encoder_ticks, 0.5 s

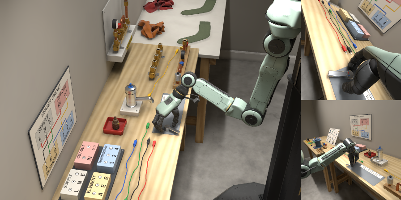R joints 35 2 112 28 -88 -45, 503 -164 27, 0 0 -100, 96 27 0, 53, tips 19 20 149, 30 92 150, 8 93 150, -13 48 80. Torso joints 696. Base. Camera 866 1448 1471, -14 -78 -61, -98 18 -1
2446,2068,3320,2366,1043,1533,53,19,20,149,30,92,150,8,93,150,-13,48,80,696,0,0,2048

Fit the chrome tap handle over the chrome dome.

2446,2066,3316,2366,1048,1531,39,19,23,149,30,87,150,8,87,149,-13,49,80,696,0,0,2048
